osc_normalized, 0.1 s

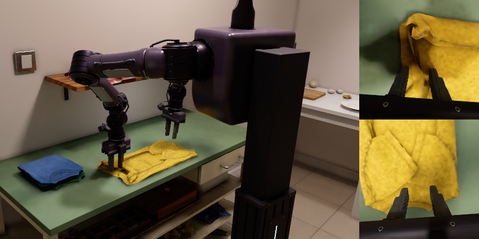R 542 -101 862, 3 11 -99, 98 17 5, 36. L 481 218 807, 6 1 -100, 18 -98 0, 34. Base. Camera -736 837 1492, 75 -58 -33, -60 -80 4

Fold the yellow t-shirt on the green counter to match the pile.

[0.000, 0.000, 0.000, 0.000, 0.000, 0.000, 0.35, -0.003, -0.001, -0.008, 0.000, 0.000, 0.000, 0.38, 0.000, 0.000, 0.000]
